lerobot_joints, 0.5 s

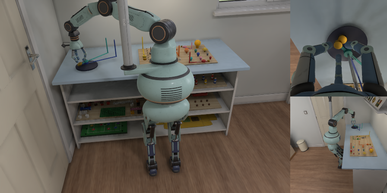R joints -54 64 52 -8 61 92, 378 550 857, 1 -1 -100, 82 -57 2, 38, tips 0 -27 147, 23 14 146, -23 13 146. Torso joints 291. Base. Camera -1275 254 1536, 84 -9 -54, -14 -99 -5
{"j1.pos": -54.4, "j2.pos": 63.5, "j3.pos": 52.1, "j4.pos": -7.6, "j5.pos": 60.7, "j6.pos": 92.5, "grip.pos": 27, "thumb_x.pos": 0.0, "thumb_y.pos": -26.9, "thumb_z.pos": 146.6, "index_x.pos": 23.2, "index_y.pos": 13.6, "index_z.pos": 146.1, "middle_x.pos": -23.4, "middle_y.pos": 13.4, "middle_z.pos": 146.4, "t1.pos": 291.0, "forward.pos": 0.0, "left.pos": 0.0, "turn_left.pos": 0.0}

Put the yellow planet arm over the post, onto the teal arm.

{"j1.pos": -53.0, "j2.pos": 50.0, "j3.pos": 61.6, "j4.pos": -7.1, "j5.pos": 64.7, "j6.pos": 87.9, "grip.pos": 29, "thumb_x.pos": 0.0, "thumb_y.pos": -28.8, "thumb_z.pos": 146.6, "index_x.pos": 24.2, "index_y.pos": 14.6, "index_z.pos": 146.1, "middle_x.pos": -24.4, "middle_y.pos": 14.4, "middle_z.pos": 146.4, "t1.pos": 291.1, "forward.pos": 0.0, "left.pos": 0.0, "turn_left.pos": 0.0}
